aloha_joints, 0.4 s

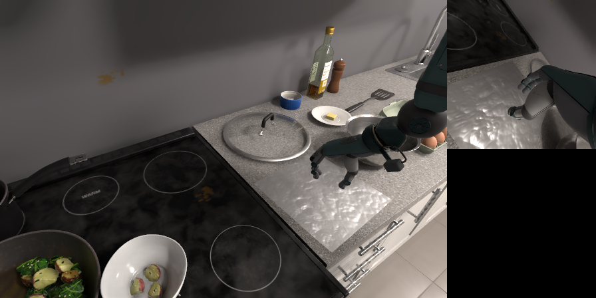R joints -20 56 122 -34 0, 490 173 69, -1 0 -100, 94 34 -1, 47, tips 15 17 124, 21 79 125, 4 79 125. Torso joints 905. Camera 235 643 518, 67 -42 -61, -52 -85 0
[-0.350, 0.980, 2.128, -0.600, 0.004, 0.49, 0.015, 0.017, 0.124, 0.021, 0.079, 0.125, 0.004, 0.079, 0.125, 0.905]

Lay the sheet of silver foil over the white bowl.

[-0.344, 1.090, 2.050, -0.638, -0.002, 0.52, 0.015, 0.015, 0.124, 0.021, 0.080, 0.126, 0.004, 0.078, 0.125, 0.905]
